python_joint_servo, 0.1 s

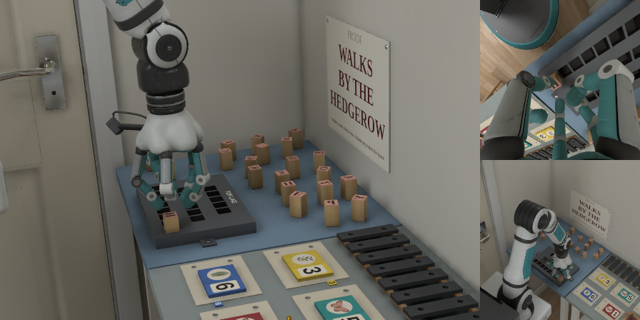R joints -4 18 135 -1 27 12, 428 23 70, 1 0 -100, 99 -14 1, 28, tips 0 -29 146, 26 -9 108, 11 15 146, -11 15 146, -26 -8 108. Torso joints 670. Camera 107 -1126 559, 33 88 -34, 93 -37 -6
arm.servo_j([-0.063, 0.306, 2.352, -0.009, 0.475, 0.208])
arm.gripper.move(0.028)
arm.move_thumb(0.000, -0.029, 0.146)
arm.move_index(0.026, -0.009, 0.108)
arm.move_middle(0.011, 0.015, 0.146)
arm.move_ring(-0.011, 0.015, 0.146)
arm.move_little(-0.026, -0.008, 0.108)
torso.move(0.670)

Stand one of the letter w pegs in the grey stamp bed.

arm.servo_j([-0.095, 0.380, 2.222, -0.009, 0.533, 0.236])
arm.gripper.move(0.027)
arm.move_little(-0.026, -0.008, 0.109)
